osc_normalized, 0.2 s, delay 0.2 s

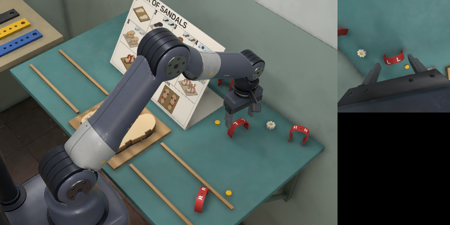R 622 -59 67, 0 0 -100, -99 15 0, 78. Base. Camera -180 -645 1176, 44 50 -75, 76 -65 0

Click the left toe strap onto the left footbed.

[0.003, 0.001, -0.109, 0.000, 0.000, 0.000, -0.43, 0.000, 0.000, 0.000]
